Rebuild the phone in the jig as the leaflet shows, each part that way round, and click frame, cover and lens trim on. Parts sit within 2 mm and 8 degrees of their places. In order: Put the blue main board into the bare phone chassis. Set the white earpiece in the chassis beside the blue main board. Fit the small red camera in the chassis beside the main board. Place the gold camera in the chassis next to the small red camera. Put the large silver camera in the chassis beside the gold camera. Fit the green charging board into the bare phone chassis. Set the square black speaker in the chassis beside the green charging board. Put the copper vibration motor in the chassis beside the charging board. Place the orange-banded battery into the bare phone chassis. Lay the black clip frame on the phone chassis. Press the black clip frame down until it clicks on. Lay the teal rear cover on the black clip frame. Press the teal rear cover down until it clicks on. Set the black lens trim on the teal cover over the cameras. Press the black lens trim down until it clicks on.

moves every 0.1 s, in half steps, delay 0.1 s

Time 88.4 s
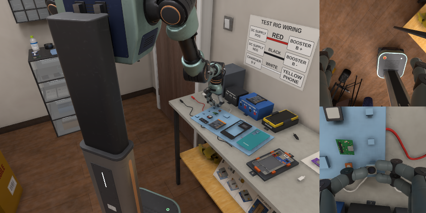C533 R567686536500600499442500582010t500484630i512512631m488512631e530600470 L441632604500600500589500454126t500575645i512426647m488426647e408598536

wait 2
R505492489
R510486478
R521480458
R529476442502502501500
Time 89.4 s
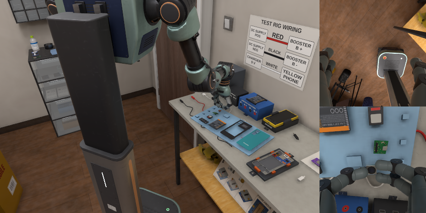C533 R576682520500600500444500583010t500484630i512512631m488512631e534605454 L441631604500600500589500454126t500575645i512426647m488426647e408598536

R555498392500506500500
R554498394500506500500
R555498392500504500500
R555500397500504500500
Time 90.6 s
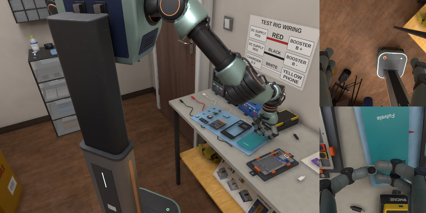C533 R609682455500600500453500588010t500484630i512512631m488512631e558586407 L441631604500600500589500454126t500575645i512426647m488426647e408598536

R537512426
R529514442
R518514462500502500500
R508514477
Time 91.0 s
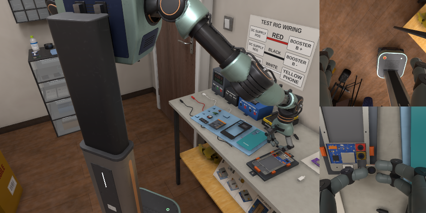C533 R618685439500600500455500589010t500484630i512512631m488512631e561582405 L441631604500600500589500454126t500575645i512426647m488426647e408598536

R502510489
R499506494499500497500
hold
hold
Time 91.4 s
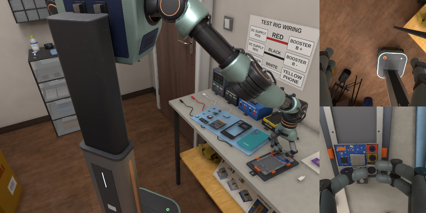C533 R619687436500600500456500590010t500484630i512512631m488512631e561583407 L441631604500600500589500454126t500575645i512426647m488426647e408598536

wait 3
R497498501
hold
R497496501
hold
hold
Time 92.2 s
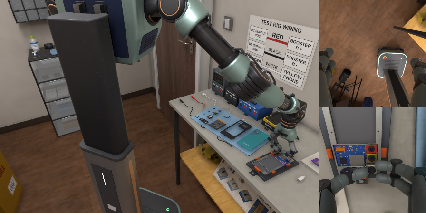C533 R619688436500600500456500590010t500484630i512512631m488512631e560584407 L441631604500600500589500454126t500575645i512426647m488426647e408598536

R496500499
R497502501
R498504499500502500500
R498502499
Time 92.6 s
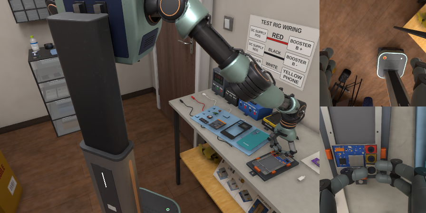C533 R619688436500600500456500590010t500484630i512512631m488512631e560584407 L441631604500600500589500454126t500575645i512426647m488426647e408598536

R497502498500500500500
hold
hold
R498498499
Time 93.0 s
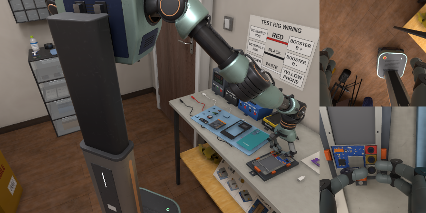C533 R619689436500600500456500590010t500484630i512512631m488512631e560584408 L441631604500600500589500454126t500575645i512426647m488426647e408598536

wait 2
Rt500502498i500498499m500498499
Rt500500499i500499500m500499500
Rt500498500i500502500m500502500
Rt500497500i500503500m500503500
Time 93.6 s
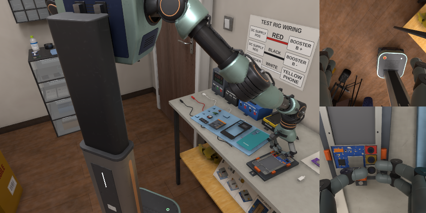C533 R619689436500600500456500590010t500484630i512512631m488512631e560585408 L441631604500600500589500454126t500575645i512426647m488426647e408598536

Ri500505500m500505500
Rt500499500
hold
hold
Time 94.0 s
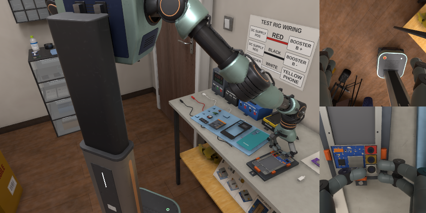C533 R619689436500600500456500590017t500481630i512516631m488516631e560585408 L441631604500600500589500454126t500575645i512426647m488426647e408598536

Rt500501500
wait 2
R497492501
R498486499
R498482499
R498480499
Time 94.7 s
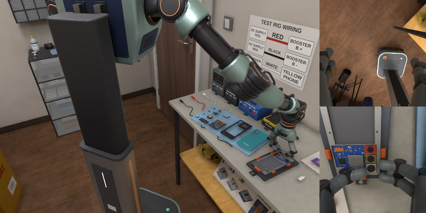C533 R619688436500600500456500590017t500482630i512517631m488517631e560584407 L441631604500600500589500454126t500575645i512426647m488426647e408598536

R497480501
R496486499
R496492499
hold
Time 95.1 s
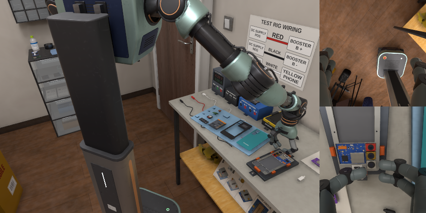C533 R619685436500600500456500590017t500482630i512517631m488517631e561581404 L441631604500600500589500454126t500575645i512426647m488426647e408598536

hold
hold
R493492507t500492500i500508500m500508500
R485488519499500502500t500489500i500511500m500511500
R474484538498500503500
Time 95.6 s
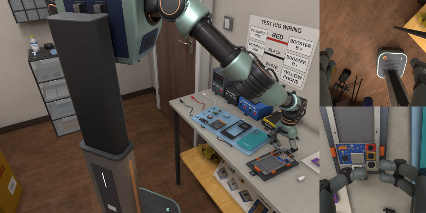C533 R619684437500600500456500590020t500481630i512518631m488518631e561581404 L441631604500600500589500454126t500575645i512426647m488426647e408598536

R464484553497500505500
R452488571497498505500
R444494583496498507500
R438496593496498507500
